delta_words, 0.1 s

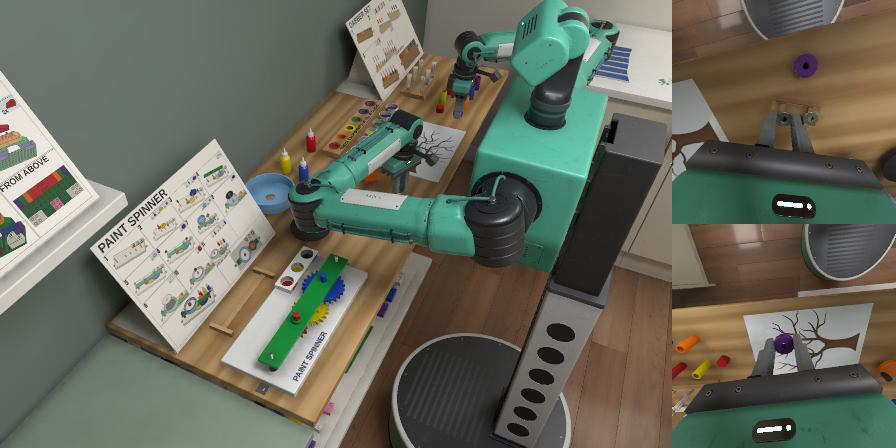R 371 925 1495, 0 100 0, -36 0 -93, 27. L 174 1013 1232, 0 100 0, -75 0 -66, 21. Base. Camera 1050, 0 68 73, 100 0 0

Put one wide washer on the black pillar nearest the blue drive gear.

R right 0 close 27 L left 4 up 41 near 8 tipaway 0 close 21 B500500500
